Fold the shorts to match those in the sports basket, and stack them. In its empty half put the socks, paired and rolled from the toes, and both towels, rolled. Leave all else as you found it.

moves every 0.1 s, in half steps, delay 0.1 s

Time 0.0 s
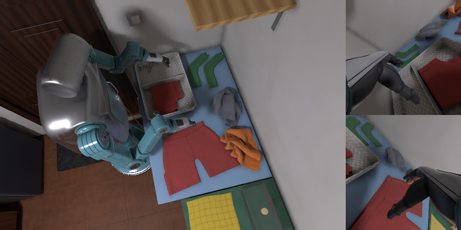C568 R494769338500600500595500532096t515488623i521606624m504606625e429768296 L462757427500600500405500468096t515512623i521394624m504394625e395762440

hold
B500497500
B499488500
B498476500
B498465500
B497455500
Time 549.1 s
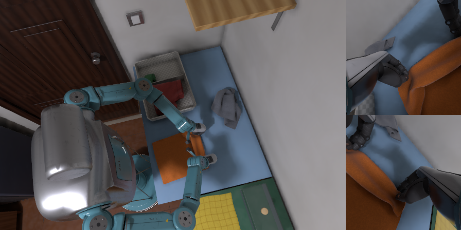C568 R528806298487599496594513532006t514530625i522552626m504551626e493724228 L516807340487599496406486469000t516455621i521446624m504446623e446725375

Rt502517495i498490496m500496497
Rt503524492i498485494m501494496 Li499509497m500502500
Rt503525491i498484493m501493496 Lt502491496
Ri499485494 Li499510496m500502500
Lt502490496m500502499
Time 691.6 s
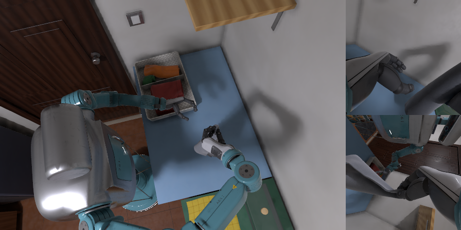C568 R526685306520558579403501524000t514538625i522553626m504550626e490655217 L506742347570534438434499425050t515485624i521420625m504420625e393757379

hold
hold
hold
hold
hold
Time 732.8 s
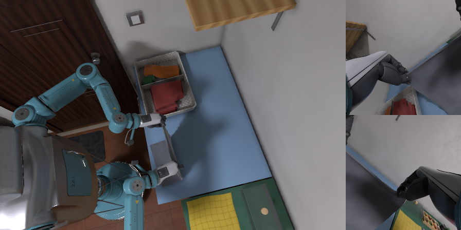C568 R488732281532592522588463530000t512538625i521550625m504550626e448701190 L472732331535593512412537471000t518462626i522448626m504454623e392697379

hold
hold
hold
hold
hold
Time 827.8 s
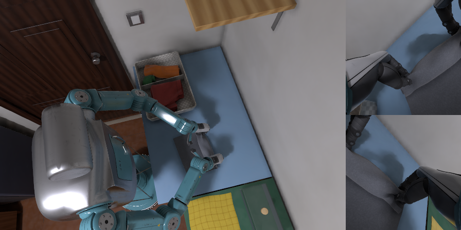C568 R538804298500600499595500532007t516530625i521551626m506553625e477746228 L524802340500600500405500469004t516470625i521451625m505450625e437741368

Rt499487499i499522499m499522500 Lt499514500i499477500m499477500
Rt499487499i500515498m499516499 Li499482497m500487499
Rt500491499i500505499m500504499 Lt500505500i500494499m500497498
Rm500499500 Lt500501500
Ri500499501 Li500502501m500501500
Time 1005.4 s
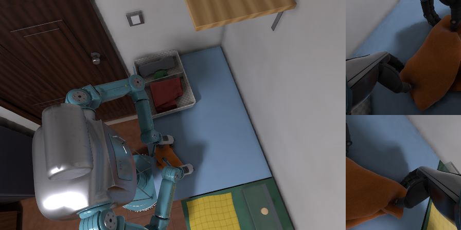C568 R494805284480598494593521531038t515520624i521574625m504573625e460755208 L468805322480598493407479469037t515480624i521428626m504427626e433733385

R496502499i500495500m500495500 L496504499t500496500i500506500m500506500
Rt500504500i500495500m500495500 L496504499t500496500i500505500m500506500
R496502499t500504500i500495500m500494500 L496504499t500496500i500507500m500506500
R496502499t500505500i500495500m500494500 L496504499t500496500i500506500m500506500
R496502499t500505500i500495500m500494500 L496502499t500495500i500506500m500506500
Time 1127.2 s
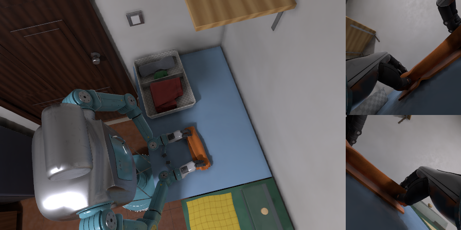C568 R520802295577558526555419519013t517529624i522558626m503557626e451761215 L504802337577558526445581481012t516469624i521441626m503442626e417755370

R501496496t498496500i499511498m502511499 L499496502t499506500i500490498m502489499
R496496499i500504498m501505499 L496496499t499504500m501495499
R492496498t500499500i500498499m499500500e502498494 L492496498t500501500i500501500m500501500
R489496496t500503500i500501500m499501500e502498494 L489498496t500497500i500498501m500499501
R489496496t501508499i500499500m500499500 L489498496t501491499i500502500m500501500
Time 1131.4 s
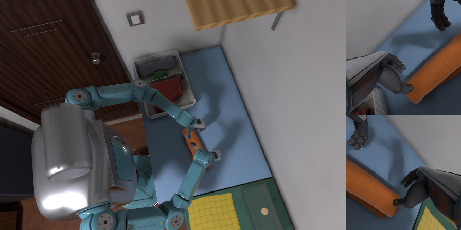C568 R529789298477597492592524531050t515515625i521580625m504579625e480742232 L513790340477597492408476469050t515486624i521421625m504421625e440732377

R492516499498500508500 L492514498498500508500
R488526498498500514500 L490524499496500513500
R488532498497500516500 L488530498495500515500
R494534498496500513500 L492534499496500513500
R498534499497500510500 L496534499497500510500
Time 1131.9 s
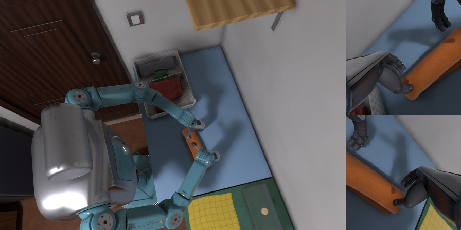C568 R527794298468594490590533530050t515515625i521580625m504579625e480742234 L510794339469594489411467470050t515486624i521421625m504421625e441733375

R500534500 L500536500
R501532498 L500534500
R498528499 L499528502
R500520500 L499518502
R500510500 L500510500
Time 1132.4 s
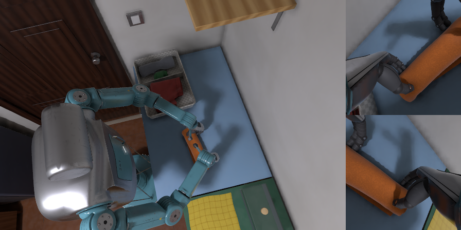C568 R526803298464593489588537529050t515515625i521580625m504579625e479743237 L510803339465593488412463470050t515486624i521421625m504421625e441735371

hold
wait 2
Rt500500499
R500502500
L498502499
L498504499
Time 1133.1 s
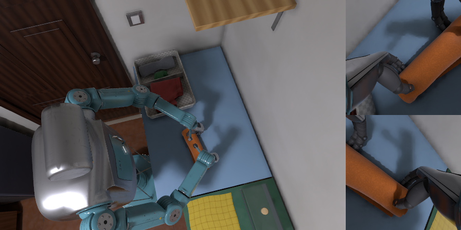C568 R526804298464593489588537529050t515514624i521580625m504579625e479743237 L510804339465593488412463470050t515486624i521421625m504421625e441736371

R498502499
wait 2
Rt500500501
hold
Rt500501501i500499500m500499500 Lt500498500i500501500m500501500
Rt500505500i500495500m500495500 L498500499t500494500i500505500m500505500
R498500499
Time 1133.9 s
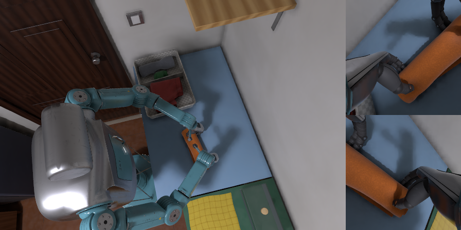C568 R526804298464593489588537529049t515515625i521579625m504579625e479744237 L509804339465593488412463470049t515485624i521421625m504421625e441736371

R496500499t500505500i500495500m500495500 L496502499t500495500i500505500m500505500
Rt500505500i500495500m500495500 L496502499t500496500i500504500m500505500
R496502499t500505500i500495500m500495500 L496502499t500496500i500504500m500505500
R496502499t500505500i500495500m500495500 L496502499t500496500i500504500m500505500
R496502499t500505500i500495500m500495500 L494504498t500495500i500504500m500505500
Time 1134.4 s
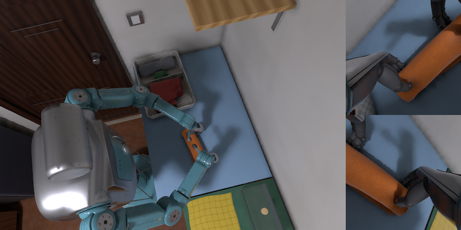C568 R525804297465593489588537529037t515520625i521572625m504571625e478744236 L509805339465593488412463470036t515479625i521428625m504428625e440736371

R496502499t500506500i500495500m500495500 L494502498t500495500i500504500m500505500
R494502498t500506499i500495500m500495500 Lt500495500i500504500m500505500
R494502498t500507499i500495500m500495500 L496502501t500494500i500504500m500505500
Rt500507499i500495500m500495500 L494504498t500493499i500504500m500505500
R496504499i500494500m500494500 L494502498t500493499i500505500m500506500
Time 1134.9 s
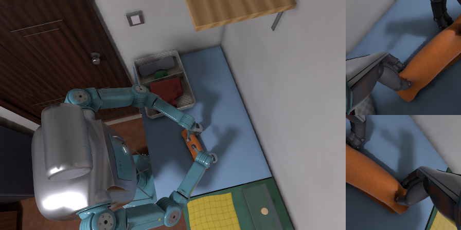C568 R524804297465593489588537529025t515525625i521565626m504564626e478745236 L507805338465593488412463470026t516475625i521433625m504435626e439737372

R494504498t500501500i500494500m500494500 L496502499t499495499i500505500m500506500
R495504496i500493500m500494500 L496502499t499498500i500506500m500506500
R495502496i500492499m500493499 L494502498i500506499m500507499
Ri500492499m500493499 Li500507500m500507499
R497502497i500492499m500493499 L496504499t500496499i500506500m500507499
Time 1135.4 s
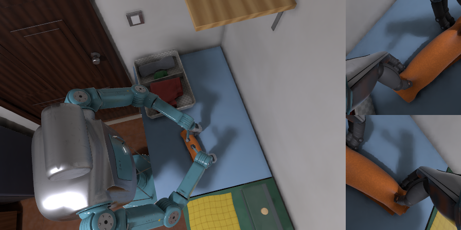C568 R523805297465593489588537529021t515523625i521559626m504558626e477745235 L506805338465593488412463470022t515476625i521438626m504440626e439737372

R497502497i500493499m500494499 L496504499i500506500m500507499
R496504499i500493499m500493499 L496502499i500508499m500507499
Ri500493498m500493499 Li500508499m500502499
R498502499t500509499m501495499 L498502499i500508499
Rt501520496i499491497m501495497 L498504499t500490498i500504498m500504498
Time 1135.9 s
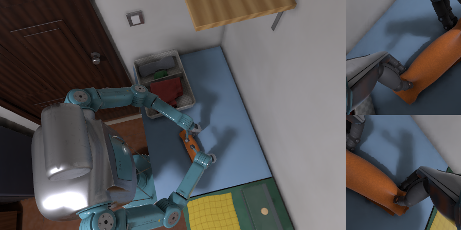C568 R523805297465593489588537529016t515520626i522551626m503551626e477745234 L506805338465593488412463470019t516479626i521445626m504445627e438737373

Rt502531492i498486494m501493495 Lt501480496i499510496m500508497
Rt503536488i497482491m501491494 Lt502470491i499516492m501512495
Rm501490495 Lt502464489i499517491m501512495
Rt502534489m501490495 Li498517491
Ri497482492 Li498517492
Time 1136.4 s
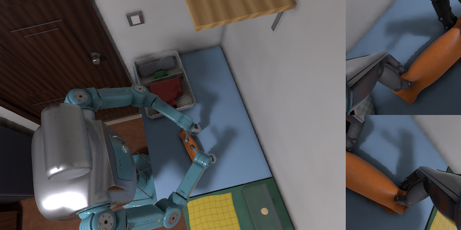C568 R523804297464593489588537529011t516524625i522550625m505551626e477745234 L505805338465593488412463470013t516477625i522449625m505449625e438737373

hold
Rm499489495 Lt502467489m501511495
Rt503534489i498481491m499488495 Li499519492
R501504498i499481491 Lt502466488i499519491
Rt503535488 Li499519491
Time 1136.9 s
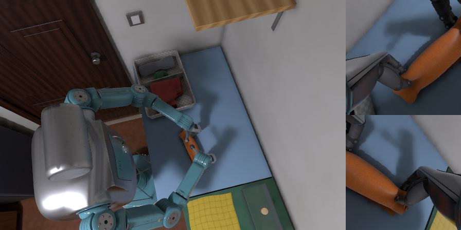C568 R523804297464593489588537529011t515524625i521549625m502550626e477745234 L505805338465593488412463470012t516476625i521448626m506449626e438737373

Rt503536488i497481490m503489494 Li498519491m498511494
hold
R501502498499500497500 L502502501501500496500
R503500499501500490500 L504500501503500490500m503511495
R504498499506500481500 L505496504508500482500t503465488i499520491
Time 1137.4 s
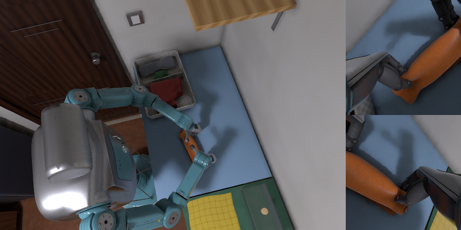C568 R523804297466593489589536529011t515524625i522549625m502549626e477746234 L506805338466593488412464470011t516476625i520449626m502450625e438738373

R504496499509500473500 L505494504510500474500
R507494498510500468500 L507492504510500468500
R506494500509500465500 L507492504511502466500m501512494
R506494500509500465500 L507492504511502466500
R506494500511498466500i497480490 L507494504511500466500
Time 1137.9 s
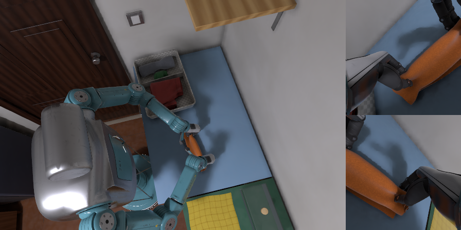C568 R525803297490599496594511531010t515524625i522550625m501550627e471751225 L508803339490599497406489469011t517474625i521448626m505449627e431741378

R507494498511498466500 L507492504511500466500m499513493
R505494497511500466500 L507492504511500466500
R505494497511500466500 L507492504511500466500e479514506
R507494498511500466500 L504494506511500466500e480514504
R507494498509500465500 L504494506511498466500
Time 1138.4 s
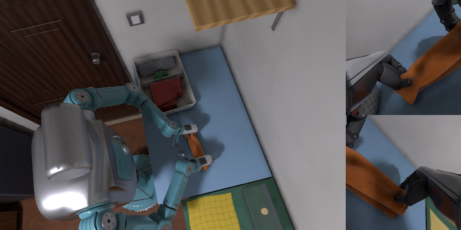C568 R527801297516599506593483531010t515525625i521551626m501551627e466754220 L510801339516599506406517469010t517473625i521447626m507449627e427744379

R505494497509502465500 L505494504511498466500
R503496497511502466500e470514488 L503494503513500466500
R503496497511500466500 L501496503513500466500
R501496496511500466500 L501498503511500466500
R501496498512500464500 L501496503511500466500
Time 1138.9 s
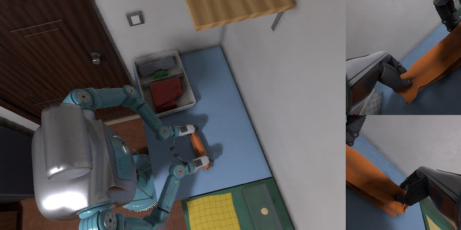C568 R528799298544589515584454528010t515526625i521551626m501551627e458758217 L512799340544589515416546472010t517473625i521447626m507448627e421749377

R501498498510500463500 L499496504511500466500
R501498496509500465500 L499498504511500466500e493512483
R501500496511502466500m504487493 L501498503511498466500
R501500496511502466500 L499500502511498466500
R497502497508500467500 L496502501512498468500
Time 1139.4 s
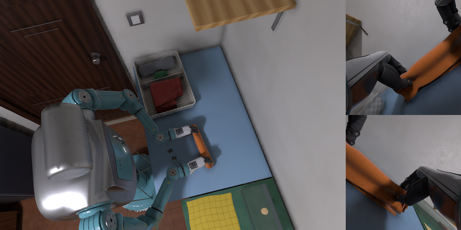C568 R529798298568570522567429522010t515526625i521551626m501551627e451761218 L513797341568570523434571478010t517473625i521447626m507448628e418752373

R493504496508500469500 L492504499512500470500
R489506494508500475500 L488506498508500475500
R485506493506500481500 L484508497506500481500
R487504494504500489500 L488504498504500489500
L494502500
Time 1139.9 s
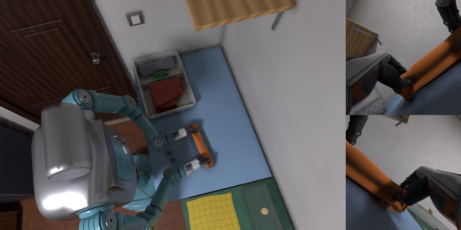C568 R526798297582550527547413516010t515527625i521552626m501551628e450762221 L511798340582550528453587485010t517472625i521447626m507448628e417756366

hold
hold
hold
R497502497 L495502503
R493502496 L491502501
R487502494 L485504500500498500500
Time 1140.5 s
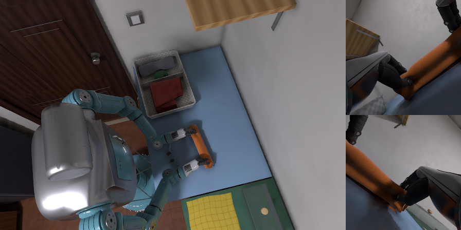C568 R526798297582549528547413516010t515527625i521552626m501551628e450762221 L510798340583549527453587485010t517472625i521447626m507448628e417756366

R483502493 L482504498
R482504492499500502500 L482506498499498502500
R483506493497500503500 L482506498499498504500
R484506491496502505500 L482506496498500506500
R484506491498502506500 L482508496498500508500
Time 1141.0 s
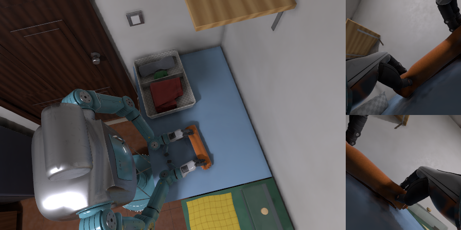C568 R521799296581551528548414516010t515527625i521552626m501551628e447762218 L506799339582551528452586484010t517473625i521447626m507448628e414757367

R484508491498500506500 L484508497498500508500
R483508493498500506500 L484508499498498506500
R487508494496500505500 L487506500500498506500
R491506495 L490504499e500498506
R496504494499502502500 L496502501499500502500
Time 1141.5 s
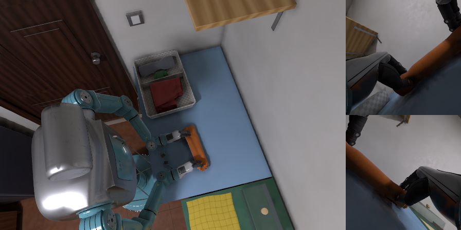C568 R517801294578556526553417518010t516527625i521551626m501551627e444763215 L501802337578556527446583482010t517473625i521447626m507448628e412757368

hold
hold
hold
R503500497t502530490i498481492m504490494 Lt501470490i499518492m498511493
R503498497t501518495i499495497m503500497 L499498502t500482495i500505497m498501497
R503496497t500504499i500511500m501509497 L499496502t499497498i501489500m498485500
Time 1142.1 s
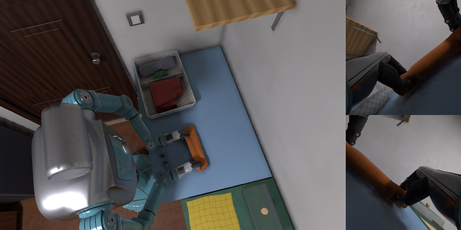C568 R516801294578557526554417518011t516526625i520551626m504552627e444763215 L501802337578557526446582482011t516473625i518446626m504447627e412757369

R501496496t499499499i501517500m500514499 L501496504t499502499i502490498m500486499
R501496498i500518499m500515498 L501496504i501487498m500486498
R501496498i500514497m501512499 L499496502t498503500i501490498m500491497
R496496499i500506498m501506499 L496496499i501492499m500496499
R492496498i500499500m500500501 L492496498i500498500m500501500
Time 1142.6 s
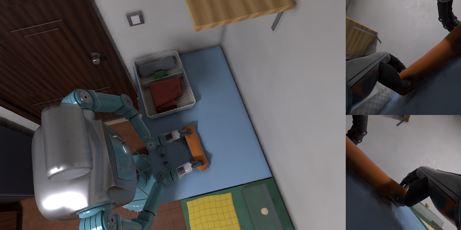C568 R516801293578557526554418518031t515525624i521571625m504571625e443763214 L501801337578557527446582482031t515475624i521430625m504429625e412757370

R489498496t500503500i500502501m500501500 L489496496t500497500i500498501m500499501
R489498496t501508499i500498501m500499500 L489498496t501491499i499503501m500501500
R488498498t501514497i500495499m500497499 L489498494t501485497i499507499m500502499
R490498497t501514496i500492498m500496499 L489498494t501484496i499509498m500504498
R494498498t501509498i500495499 Lt501491498i500506499m500504499
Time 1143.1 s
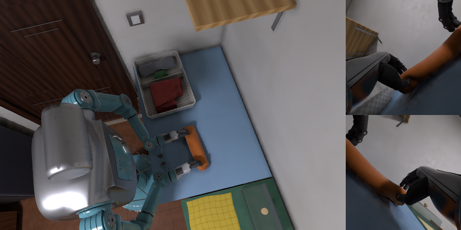C568 R513800293578557526554418518019t516534623i521569625m504569625e442763213 L498800336578557527446582482019t515466623i521432625m504431625e410757370

Rt500501500i500499500 Lt500499500i500501500m500502500
Rt500497501i500501500 L500500500t500503501i500499501m500500501
Ri500501500
Rt500497501m500500501 Lt500503501i500499500
R498498499499500502500t500497501i500502501m500501501 L498498499499500502500
R492488498498500508500t499493502i500504501m500504501 L492488498498500508500t499508502i501495501m500496501
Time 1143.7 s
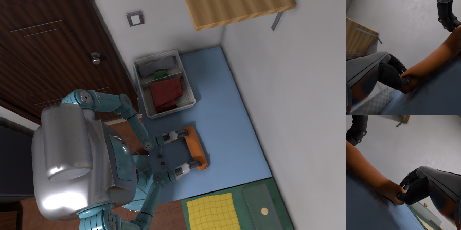C568 R513800292578557526554418518018t516535623i521568624m504568624e442763212 L497800336578557527446582482018t516465623i521433625m504432625e410757370

R487474496496500513500t499485502i500509501m500510501e494496473 L487474496496500513500t499518502i501487501m500488501
R481460494493498521500t500480501i500512500m500513500 L484458497491498520500t500524501i500482501m500483500
R479450493491498527500t500483500i500510500m500511500 L486448498490494526500t500520500i500486500m500486500
R485448489493498523500 L490442505488488525500e500488521
R490452486495500517500m500502500 L492444512488482524500e507490511
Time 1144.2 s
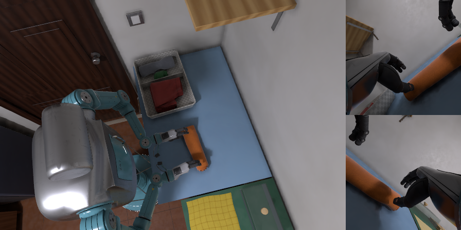C568 R509793291569569523565427522049t515516625i521580625m504580625e439762206 L494792335568569524435572476056t515487625i521416626m504417626e407756376

R495456482495500515500 L492444525486478523500e508492507
R498456479495500515500 L492446533486476523500e508494507
R502458473496500513500 L488446543489474522500e510492509
R503462472496500513500 L487448548489474522500e511490512
R503464472493500515500 L485454552486476523500
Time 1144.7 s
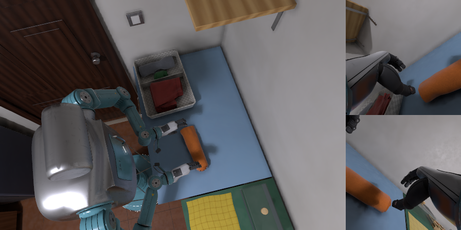C568 R507781286558579520575439525056t515511624i521582625m504582625e441759199 L491778342547584526429554455063t515492625i521414626m504414626e409753379

R502468473493500515500 L486458556486476523500
R504470474496500513500 L485464558489474520500
R504476476496500513500 L483470560491474516500
R501478477496500513500 L480474563490472511500e500488519
R500480479496500513500 L477474570491470508500e495486523
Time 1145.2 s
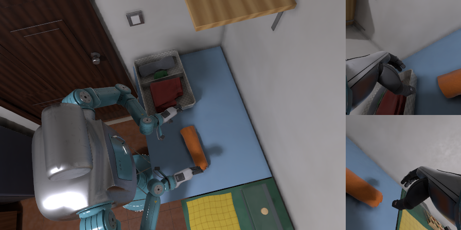C568 R508773278547587516582450528056t515511624i521582625m504582625e447754193 L486768357525594524433535434063t515492625i521414626m504414626e410750383

R503480478496502511500 L475476578492470506500
R503482478496502511500 L473478584492470504500e469508505
R503482478496500511500 L471478590492470504500e459530478
R502482480496500511500 L468482593492470506500e461536464
R502484480496500511500 L466486598492468506500e471528467
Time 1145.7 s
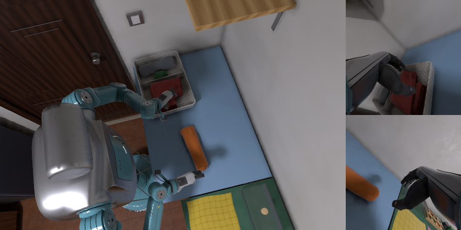C568 R508768272536592513587462530056t515511624i521582625m504582625e452750189 L477761380513597520454524414063t515492625i521414626m504414626e403753383

R502488480496500511500 L466488598494468504500e481522473
R504490480496500511500 L468490599494470504500e494514479
R504492480494500511500 L469492597494470504500e502506488
R504492482494500511500 L471496596494472504500e503496505
R501492484497500510500 L473500592497472503500
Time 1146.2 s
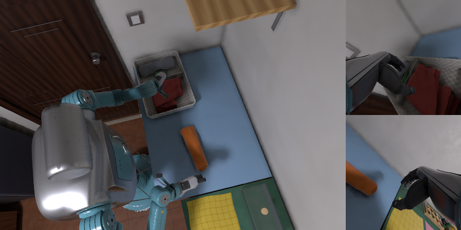C568 R508765267528596510591471531056t515511624i521582625m504582625e455746186 L469759403505599515476516404063t515492625i521414626m504414626e400756379

R503494484498500508500 L474504593499474502500
R504496482498500508500 L476508593502476501500
R504496482498500508500 L478514596502476501500
R503496484498500508500 L480518594502476501500
R505496485498500506500 L481522593502476501500
